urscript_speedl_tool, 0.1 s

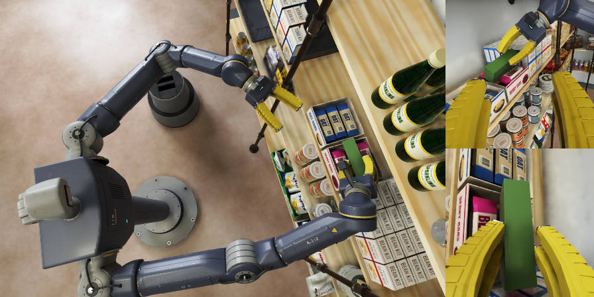R 445 870 153, 39 62 68, 78 -62 12, 38. L 215 821 295, 73 6 -68, -68 0 -73, 79. Camera 992, 0 97 23, 100 0 0

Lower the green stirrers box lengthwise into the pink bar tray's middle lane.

speedl(in_tool([-0.016, -0.011, 0.006, -0.01, 0.25, 0.04]), a=5) # right
rq_move(196) # right
speedl(in_tool([0.000, -0.001, -0.002, 0.00, 0.00, 0.00]), a=5) # left
rq_move(75) # left
